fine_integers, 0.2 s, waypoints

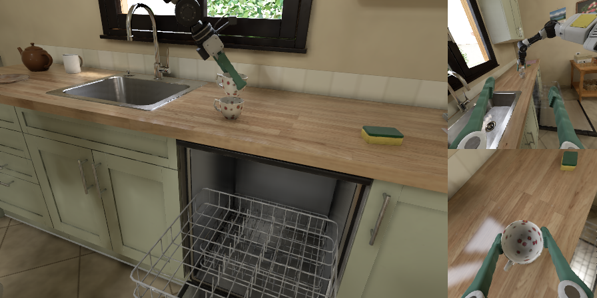R 742 -642 528, 37 -48 -80, -79 -62 0, 83. L 473 97 724, 29 -96 -7, -90 -24 -37, 124. Camera -112 -940 728, 83 32 -45, 37 -93 3
74217,-64230,52823,24619,-11999,8225,8292,47283,9734,72401,13126,-14335,16330,12400

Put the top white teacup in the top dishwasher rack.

74206,-64230,53196,24604,-11985,8236,7360,47300,9722,72389,13132,-14336,16326,12400
